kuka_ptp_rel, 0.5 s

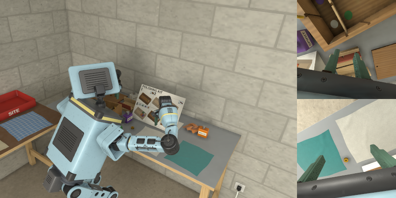R joints 145 66 -81 116 112 -112 55, 411 -329 193, 0 0 -100, 1 100 0, 110. L joints 145 52 -93 103 107 -101 33, 494 274 157, 0 0 -100, 34 94 0, 34. Torso joints 327. Base. Camera -645 -1161 1137, 64 60 -48, 70 -71 6

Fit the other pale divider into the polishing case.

L: PTP_REL {A1 -4.02, A2 -5.96, A3 1.33, A4 -13.06, A5 -3.62, A6 -0.66, A7 -26.37}
